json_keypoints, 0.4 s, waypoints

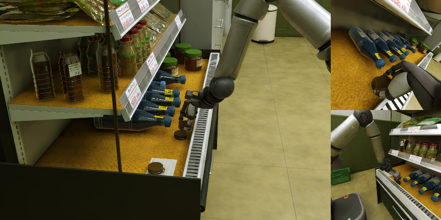R 501 -270 602, 37 17 -91, 42 -91 0, 22, tips 13 15 105, 13 61 105, 5 37 54, -8 35 49. Camera 358 817 1169, 16 -89 -43, -99 -17 -2
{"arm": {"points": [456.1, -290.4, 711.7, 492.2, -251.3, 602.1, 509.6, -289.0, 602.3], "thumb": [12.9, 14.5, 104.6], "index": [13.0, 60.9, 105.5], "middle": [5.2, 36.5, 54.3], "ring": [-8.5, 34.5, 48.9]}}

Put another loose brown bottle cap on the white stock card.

{"arm": {"points": [471.0, -174.1, 703.6, 509.4, -140.7, 594.1, 520.6, -164.8, 593.9], "thumb": [13.6, 27.6, 102.6], "index": [13.8, 48.7, 103.2], "middle": [5.2, 37.5, 52.6], "ring": [-8.5, 35.4, 47.1]}}
